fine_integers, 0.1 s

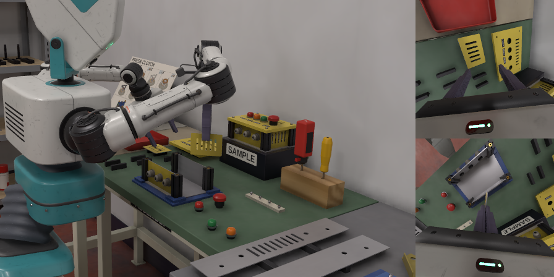R 483 -56 163, 0 0 -100, 66 75 0, 1. L 514 257 80, 45 -8 -89, 89 -3 45, 84. Base. Camera -399 -1337 598, 55 79 -27, 83 -56 3
48274,-5609,16284,-11068,-29362,-31,122,51448,25734,8016,19818,18854,3895,8364,0,0,0

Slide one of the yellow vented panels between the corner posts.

46816,-6724,16084,-8730,-30139,-26,49,51424,28393,7084,20441,20138,2863,8364,-1,-2,-4
